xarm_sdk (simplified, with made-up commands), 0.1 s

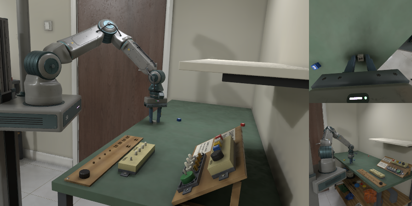R 554 161 819, 0 0 -100, -96 -29 0, 30. Base. Camera 451 -1056 1164, 8 98 -20, 100 -7 6
arm.set_servo_cartesian([554.1, 160.7, 818.8, -180.0, -0.2, -73.1])
arm.set_gripper_position(234)
base.move(0.0, 0.0, 0.0)

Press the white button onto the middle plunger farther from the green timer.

arm.set_servo_cartesian([553.8, 160.3, 817.4, -180.0, -0.2, -73.0])
